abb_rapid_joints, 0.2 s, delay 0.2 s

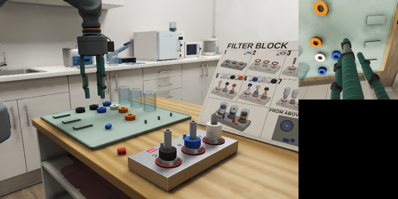R joints -82 91 29 90 -20 70 23, 470 95 96, 1 -1 -100, -77 -64 0, 48. Torso joints 716. Base. Camera 40 -687 267, 64 74 -22, 75 -66 -2
MoveAbsJ [-82.4,90.9,29.4,90.3,-19.9,70.3,22.5], vmax, fine, tool0;
g_MoveTo 48.3;
Set_torso [715.6];
Set_base [0.0,0.0,0.0];

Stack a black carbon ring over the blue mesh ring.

MoveAbsJ [-89.2,84.1,30.9,91.2,-18.8,67.7,36.8], vmax, fine, tool0;
